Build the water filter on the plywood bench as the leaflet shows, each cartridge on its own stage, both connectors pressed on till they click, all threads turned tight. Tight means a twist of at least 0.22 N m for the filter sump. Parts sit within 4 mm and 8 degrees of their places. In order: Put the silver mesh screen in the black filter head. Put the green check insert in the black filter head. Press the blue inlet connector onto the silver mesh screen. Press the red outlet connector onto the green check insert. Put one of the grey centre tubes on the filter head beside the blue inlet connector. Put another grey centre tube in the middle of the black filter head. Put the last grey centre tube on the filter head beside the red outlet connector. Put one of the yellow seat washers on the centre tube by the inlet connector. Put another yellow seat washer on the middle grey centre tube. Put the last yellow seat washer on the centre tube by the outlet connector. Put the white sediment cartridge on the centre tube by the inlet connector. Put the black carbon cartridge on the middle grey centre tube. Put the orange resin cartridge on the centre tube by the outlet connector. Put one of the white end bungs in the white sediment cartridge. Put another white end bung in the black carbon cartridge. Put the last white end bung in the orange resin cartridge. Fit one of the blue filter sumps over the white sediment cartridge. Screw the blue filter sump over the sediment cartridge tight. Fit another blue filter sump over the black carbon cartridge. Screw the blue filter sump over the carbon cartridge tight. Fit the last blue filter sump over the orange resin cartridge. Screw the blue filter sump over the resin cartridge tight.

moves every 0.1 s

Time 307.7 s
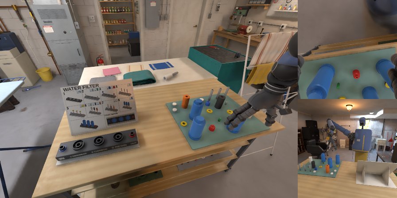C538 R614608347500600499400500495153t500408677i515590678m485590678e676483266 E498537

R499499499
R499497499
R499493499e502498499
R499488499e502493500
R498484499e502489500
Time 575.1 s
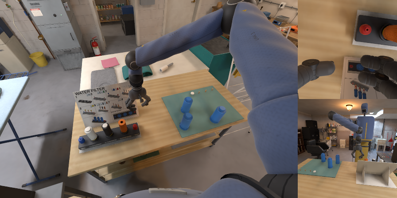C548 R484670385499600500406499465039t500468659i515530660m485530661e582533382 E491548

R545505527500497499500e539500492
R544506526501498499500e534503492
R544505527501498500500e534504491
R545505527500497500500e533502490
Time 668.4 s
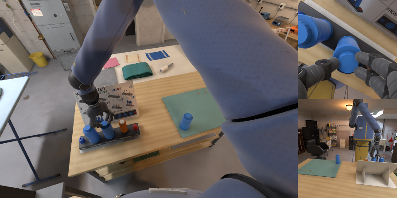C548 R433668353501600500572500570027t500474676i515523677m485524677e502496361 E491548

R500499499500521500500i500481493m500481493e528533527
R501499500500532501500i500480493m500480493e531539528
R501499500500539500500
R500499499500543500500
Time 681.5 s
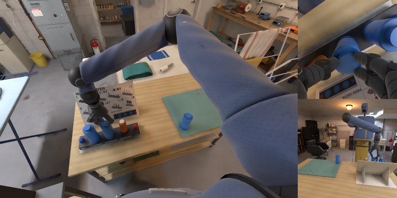C548 R433669353500600500404500529027t500473676i515521678m485523678e528542382 E491548

R500499500500501500500t500498500i500503500m500502500
Rt500497500i500503500m500504500
Rt500492500i500511500m500509500
Rt500492500i500513500m500509500
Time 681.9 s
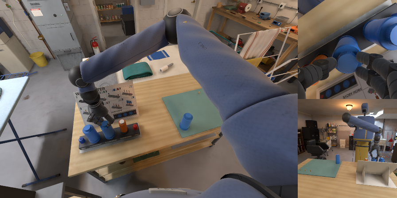C548 R433669353500600500405500530038t500468676i515526678m485528678e528542381 E491548

Rt500496500
Ri500504500
Rt500501500i500499500
hold
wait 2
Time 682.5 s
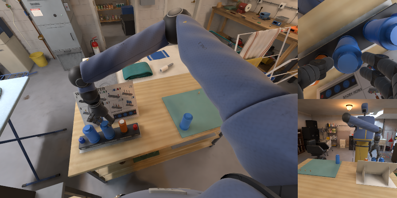C548 R433669353500600500405500530049t500464676i515534678m485535678e528542381 E491548

hold
R498499498
hold
hold
hold
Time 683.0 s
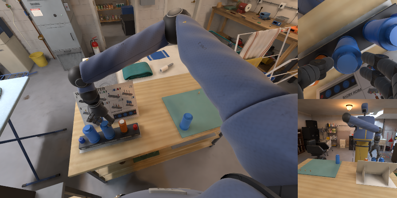C548 R433669353500600500405500530049t500464676i515534678m485535678e528542381 E491548

R500492499t500492500i500509500m500508500
R501485499t500486500i500514500m500514500
R504478499500498500500e503471498
R511474500500496500500e508459497
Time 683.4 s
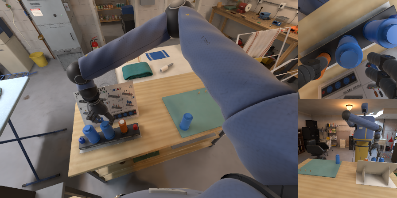C548 R434662353499600500404499528073t500451676i515547678m485547678e529536381 E491548

R523474503500492500500e521467499
R535480504500488499500
R544487506500486500500
R549495507500484500500e547490503
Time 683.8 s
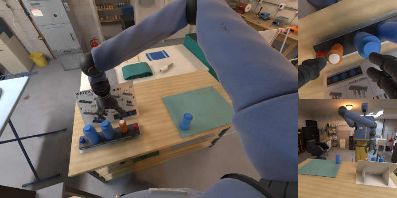C548 R448655355499600501401499512076t500450676i515548678m485548678e543524382 E491548

R551499507499483499500e549491502
R549500507499483499500e548494500
R549500507500483499500e550498499
R550500506500483499500e554505498
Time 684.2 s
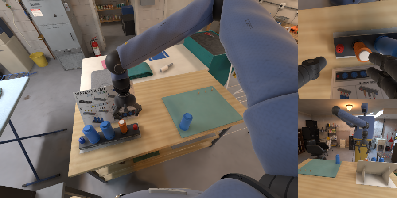C548 R473656359499600500402499482076t500450676i515548678m485548678e565521382 E491548

R550501506500483499500
R551501507500483499500
R550500507500483499500
R550501506500483499500e551496487
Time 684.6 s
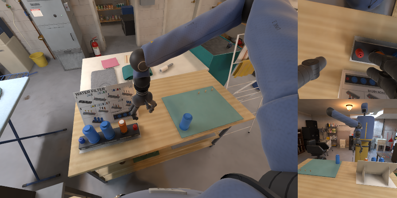C548 R496656363499600500410499457076t500450676i515548678m485548678e588522379 E491548

R550501506500483499500e551496485
R550500507500483499500e552499483
R550500507500483499500e553499480
R551501507500483499500e551500478
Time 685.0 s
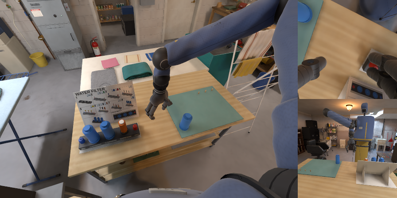C548 R515657366499600500422499437076t500450676i515548678m485548678e611520371 E491548

R551500506500484499500e552500475
R550500506500483499500e549502474
R550501506501483499500e550503471
R550500507501483499500e546504470
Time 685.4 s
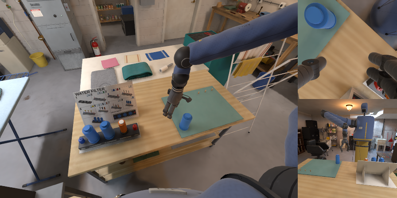C548 R541658370499600500444499417076t500450676i515548678m485548678e633520359 E491548

R550502506500483499500e544507469
R549504507500484499500e544511468
R544511506500485499500e544528469
R539517505500486499500e538536473
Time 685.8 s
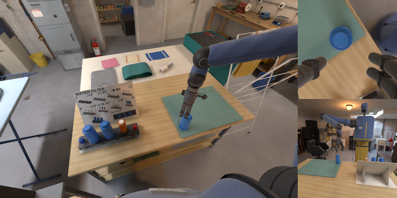C548 R562662374499600499466499406076t500450676i515548678m485548678e652527346 E491548

R528522503501491499500e524528482
R514522501501495499500e512523492
R505517500e506522497
R500508499e505516497
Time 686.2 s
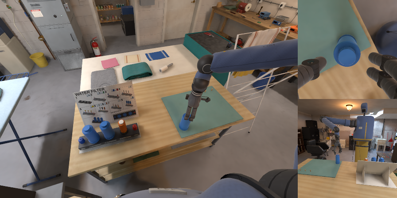C548 R568671375500600499473499404076t500450676i515548678m485548678e658538341 E491548

R499503499
hold
hold
R500504498
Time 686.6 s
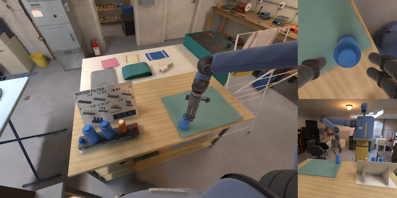C548 R568671375500600500473500404076t500450676i515548678m485548678e659539341 E491548

R500510499
R500517500
R500521500
R500519499
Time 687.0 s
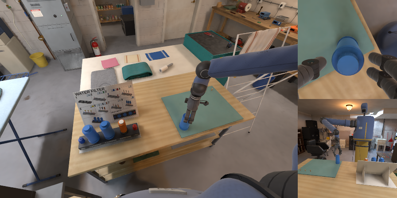C548 R568679375500600499473499404076t500450676i515548678m485548678e658543343 E491548

R499514498
R499510498
R499506499
hold
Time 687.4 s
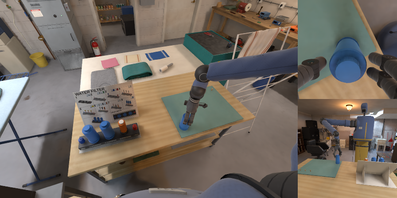C548 R568684375500600500472500404076t500450676i515548678m485548678e657546344 E491548

hold
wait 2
Rt500504500i500496500m500496500
Rt500505500i500495500m500495500
Rt500505500i500495500m500495500
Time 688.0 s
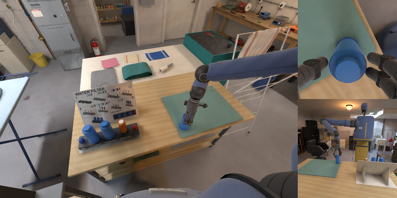C548 R568684375500600500473500404069t500454676i515545678m485545678e657546343 E491548

Rt500505500i500495500m500495500
Rt500505500i500495500m500495500
Rt500505500i500495500m500495500
Rt500499500i500495500m500495500
Rt500501500i500499500m500499500
Rt500511498i500492498m500492498
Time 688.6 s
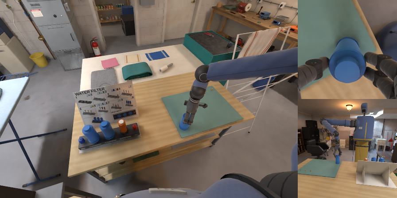C548 R568684375500600500473500404061t500456677i515540679m485540679e657546343 E491548

R499499499t500523494i500485496m500485496
R499498499t500530492i500479495m500479495
R499491498t500528492i500479495e503494497
R498483498t500528492i500478495m500478495
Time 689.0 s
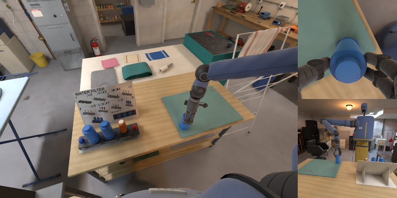C548 R568682375500600500473500404057t500460676i515539678m485539678e658545343 E491548

R494473498500498500500
R488464497500496500500
R476461495500493500500
R465462494500489499500e479479518
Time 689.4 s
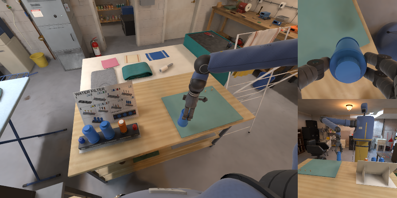C548 R561668373499600500481500402057t500460676i515539678m485538678e656539344 E491548

R455466493499486499500e469478526
R450472492499485500500e466481527
R449478491500484500500e464485527
R449480491500483500500e460486527
